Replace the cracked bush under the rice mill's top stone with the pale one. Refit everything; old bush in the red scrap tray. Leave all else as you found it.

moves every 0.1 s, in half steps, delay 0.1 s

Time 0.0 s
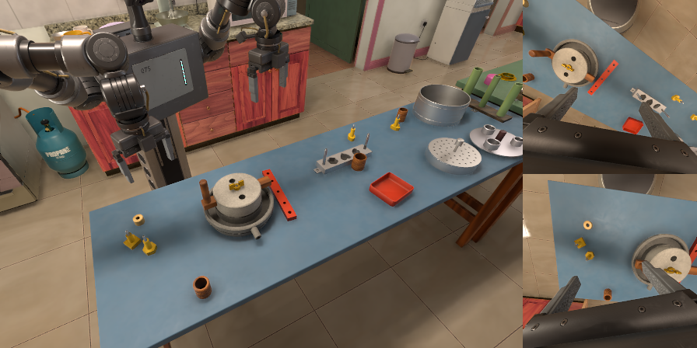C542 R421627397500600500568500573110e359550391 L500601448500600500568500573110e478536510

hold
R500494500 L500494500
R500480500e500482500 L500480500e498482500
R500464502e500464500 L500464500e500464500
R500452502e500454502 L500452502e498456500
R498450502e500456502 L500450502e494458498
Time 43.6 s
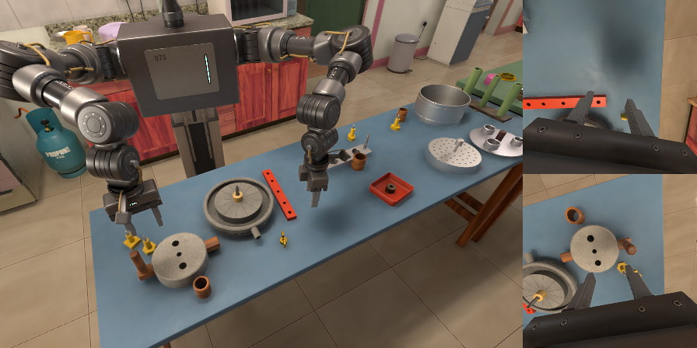C542 R417648357501600501411501455053e371560395 L523665401500600500512500401056e554574452

R458532458 L404494463500488500500e435492445
R479534479498498500500 L404494463500486500500e427482446
R492528492 L406492461500486500500e422488448
R496520500 L404492463500486502500e424500452
R500510500 L404492463500486502500
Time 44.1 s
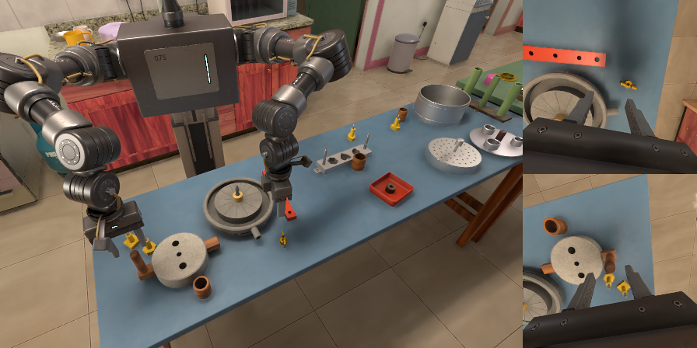C542 R412655353501600500411501454053e369565393 L499664392500600501524501403056e533572437

R502502500 L406494463500488500500
L404494461500488500500
L404496463498486500500e406498467
L402502463498486500500e397494473
L406508463500486500500e395506477
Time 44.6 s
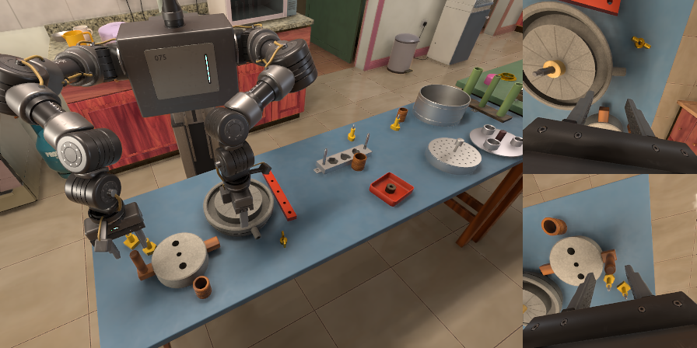C542 R413655353501600500411500454053e369565393 L473663382500600500536500407056e508573428

L414522466500488500500
L425538470498488500500
L453544480498490500500
L478540491500494500500
L494530498
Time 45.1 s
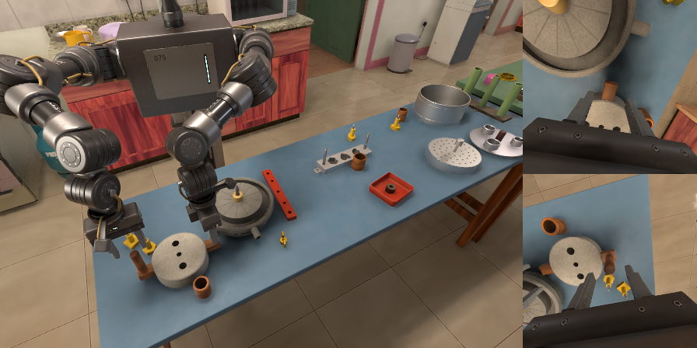C542 R412655352501600500411501454053e369565393 L456672375500600501545501411056e487582424

L500518500
L500510500
hold
L500500500
hold
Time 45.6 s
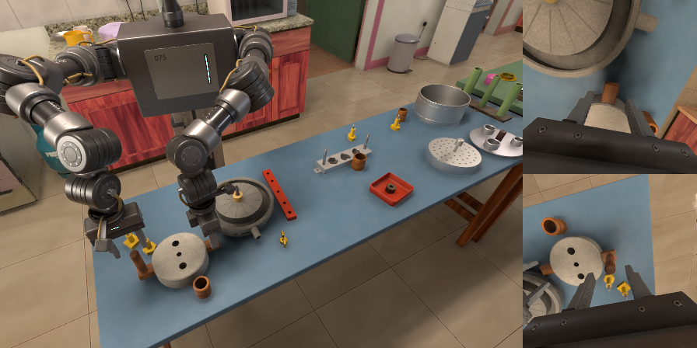C542 R412655353501600500411500454053e369565393 L456675375500600501545500411056e487584424

hold
hold
R500522502500502500500 L500518500
R500546502 L500536500
R500564502 L500542500
R500570500 L500538500
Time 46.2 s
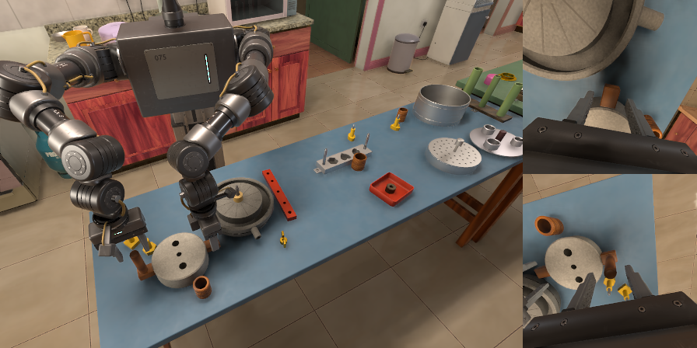C542 R412666353501600500411501455053e369571392 L456682375500600501545501411056e486589424

R500564500 L500528500
R500550500e508526496 L500518500
R502532502e508516498
R502520502 L502502502
hold
